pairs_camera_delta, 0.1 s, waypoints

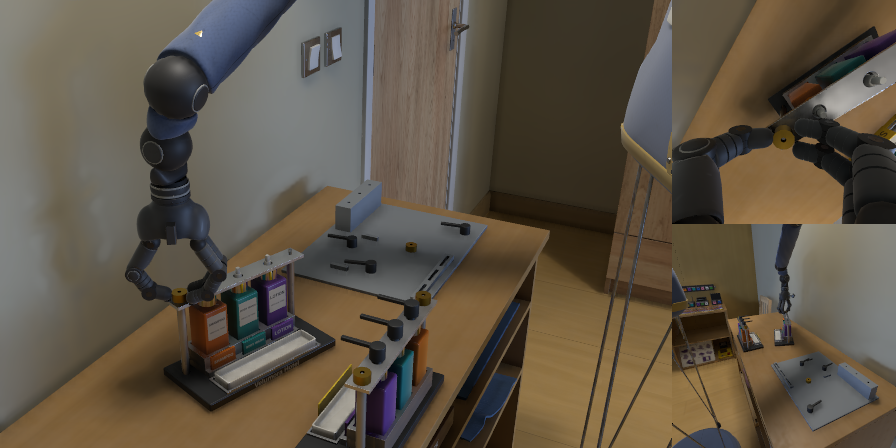R -254 120 1311, 0 90 43, 99 -4 10, 22, tips 0 -24 159, 15 21 160, -15 21 160. Base. Camera 841, 1 -90 -43

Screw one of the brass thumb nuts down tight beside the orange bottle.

position x=+0 y=+0 z=+0 rotation rx=-0.1 ry=+0.9 rz=+0.6 grip=-5 thumb thumb_x=+0 thumb_y=+0 thumb_z=+0 index index_x=+0 index_y=-5 index_z=+0 middle middle_x=+0 middle_y=-5 middle_z=+0
